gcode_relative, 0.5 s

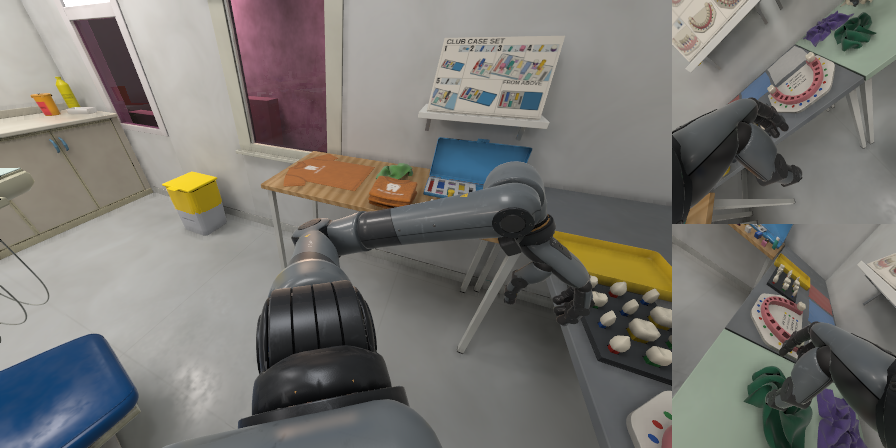R 469 -202 939, -1 0 -100, 71 71 -1, 39, tips 16 8 124, 27 84 125, 6 44 75, -13 40 67. L 460 293 961, -1 -1 -100, -81 58 0, 59, tips 17 -9 124, 27 -85 125, 6 -85 125, -16 -85 121. Base. Head 80 35. Camera 66 87 1326, 14 81 -57, 98 -17 0

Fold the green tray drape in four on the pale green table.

T2 G91 G1 X0.0 Y0.0 Z0.0 A0.0 B0.0 C0.0 S59.6
M100 (base) -0.9 0.1 -16.1
